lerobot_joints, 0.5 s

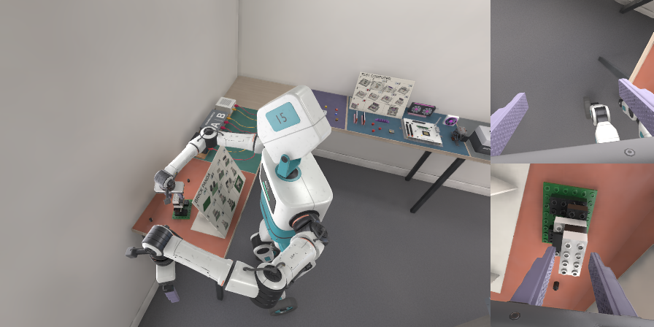R joints 90 26 -96 71 -99 100 -33, 545 -243 930, -6 -32 -94, 98 -21 0, 47. L joints 124 35 -110 71 -64 99 -147, 532 255 1149, 0 0 -100, 0 -100 0, 128. Torso joints 386. Base. Camera 400 601 2029, -17 -67 -73, -98 21 4
{"right_j1.pos": 89.7, "right_j2.pos": 25.8, "right_j3.pos": -96.4, "right_j4.pos": 71.2, "right_j5.pos": -98.6, "right_j6.pos": 99.7, "right_j7.pos": -33.1, "right_grip.pos": 37, "left_j1.pos": 123.6, "left_j2.pos": 34.6, "left_j3.pos": -110.2, "left_j4.pos": 70.7, "left_j5.pos": -64.4, "left_j6.pos": 99.0, "left_j7.pos": -146.8, "left_grip.pos": 100, "t1.pos": 386.2, "forward.pos": 0.0, "left.pos": 0.0, "turn_left.pos": 0.0}

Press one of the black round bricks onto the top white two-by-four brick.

{"right_j1.pos": 92.8, "right_j2.pos": 26.1, "right_j3.pos": -95.2, "right_j4.pos": 71.7, "right_j5.pos": -97.0, "right_j6.pos": 102.9, "right_j7.pos": -33.6, "right_grip.pos": 37, "left_j1.pos": 123.5, "left_j2.pos": 34.7, "left_j3.pos": -110.2, "left_j4.pos": 70.7, "left_j5.pos": -64.4, "left_j6.pos": 99.0, "left_j7.pos": -146.8, "left_grip.pos": 100, "t1.pos": 386.2, "forward.pos": -0.1, "left.pos": 0.0, "turn_left.pos": 0.0}
